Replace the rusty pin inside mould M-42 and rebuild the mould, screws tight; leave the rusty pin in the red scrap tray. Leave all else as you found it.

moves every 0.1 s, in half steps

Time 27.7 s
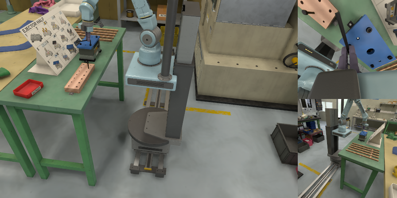C540 R407660585491599489425501566005e470552593

R502502501
R501504498505496497500
R501504498511492491500
R499504496514492488500
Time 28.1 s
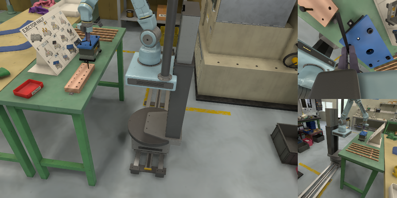C540 R407661585496600494422501562005e469552592

R497504495517494486500
R499504498514494489500
R501502498506492495500
R502502499500488500500
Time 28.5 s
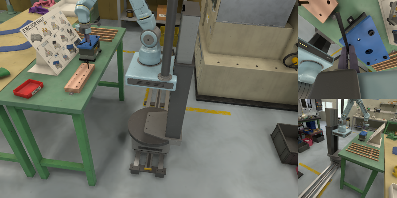C540 R407662584502600501419501558005e465553589

R502504499500480500500
R504504499500472500500
R504506499500468500500
R504506499500470500500
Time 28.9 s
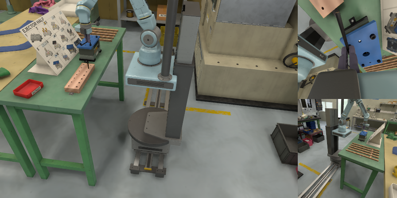C540 R408662584501600502408500540005e465553589

R504504499498480499500
R502502501498486499500
R502502501500488500500
R502504501500488500500
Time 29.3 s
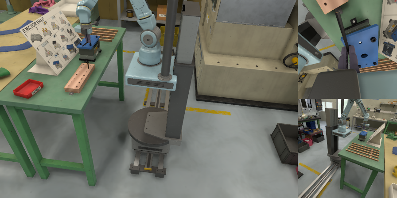C540 R409662584501600502404500530005e466553590

R502504501500488500500
R504504501500484500500
R504504499500474500500
R506504500498468499500
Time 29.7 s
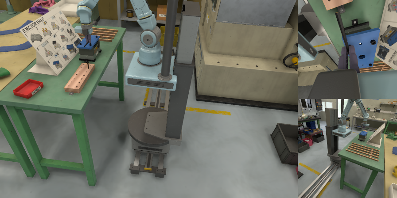C540 R409662584501600503401500514005e466553591

R506504502498466499500
R506504502500466500500
R506504502501466498500
R506504502499466498500
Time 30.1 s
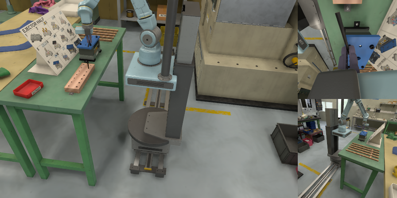C540 R411662584501600503401501489005e467553592

R506502502498464499500
R505504504500464500500
R505504504500466500500
R505504504500466500500
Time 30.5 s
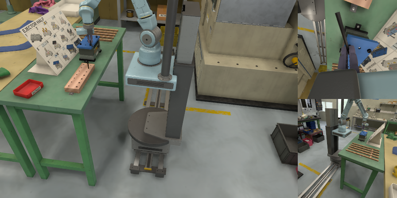C540 R412662584499600502407500463005e468553594

R505504504500466500500
R503504503501474498500
R501504502499486498500
hold
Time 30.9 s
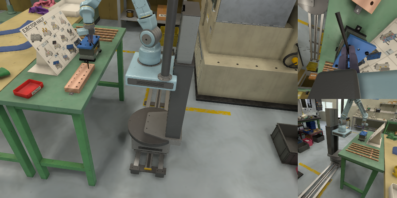C540 R412662585500600502414501449005e469553595

R499504502500500500500
hold
hold
R501502502500484500500
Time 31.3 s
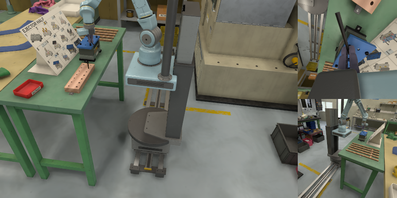C540 R412662585499600502415501447005e469553595

R503500505500468500500
R504498507500462500500
R502498507500462500500
R502498507500462500500
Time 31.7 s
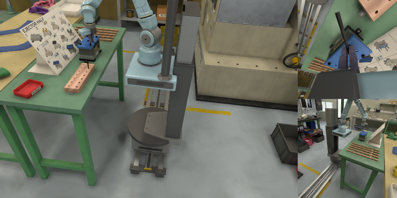C540 R413662586499600501433500426005e470552597

R502500507502464501500
R501500504502478501500
hold
hold
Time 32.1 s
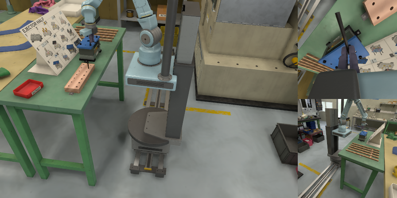C540 R414662586499600502444501417005e470552599

R499492502
R498486501500502500500
R491480502498518499500
R483480501498536499500
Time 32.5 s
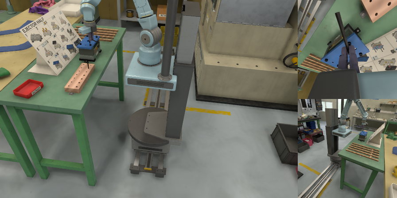C540 R412659587499600501436500423005e472552598

R475486501496554501500
R469492499494566500500
R466496500492570500500
R466496500492570500500
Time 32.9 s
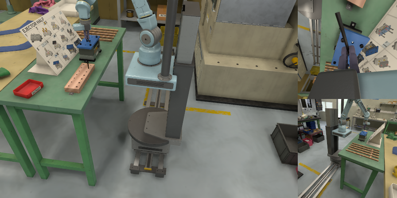C540 R406657587499600496407498463005e469553598

R466496500492570500500
R466496502492572500500
R466496502492572500500
R466496500494570500500
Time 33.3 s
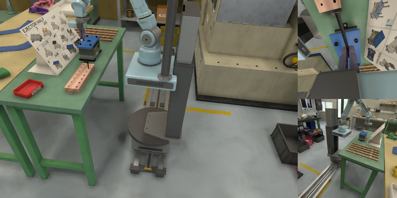C540 R398656587496600492401498516005e465555597

R466496500494570498500
R466496500492570500500
R470496502494562500500
R475496501496550501500
